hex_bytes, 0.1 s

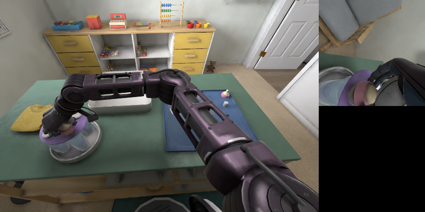R -332 384 248, -28 91 31, -75 -1 -66, 40, tips 13 12 104, 18 64 105, 3 64 105, -11 58 102, -23 59 91. Base. Head -24 47. Camera 546, 0 73 68, 100 0 0

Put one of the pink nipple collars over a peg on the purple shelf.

819802828800800800B15800800800800800800800800800800800800800800800800800800800800
